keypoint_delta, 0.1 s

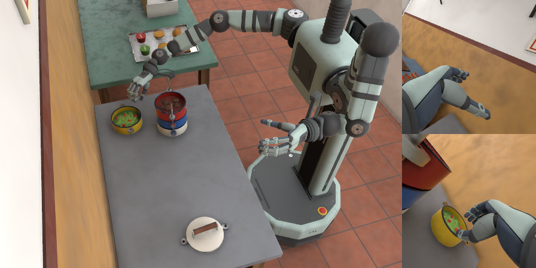R -258 1066 1121, -30 85 -43, -47 -52 -71, 32, tips 13 17 105, 18 62 106, 3 61 105, -10 62 102. L 164 718 630, -99 -1 17, 16 21 96, 81, tips 13 10 103, 18 -89 104, 3 -89 105, -11 -90 102. Base. Camera 1158, 0 75 66, 100 0 0

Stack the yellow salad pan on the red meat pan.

R500505497497498496501503503t500504500i500495500m500496500r500496500 L500500500 B500500500
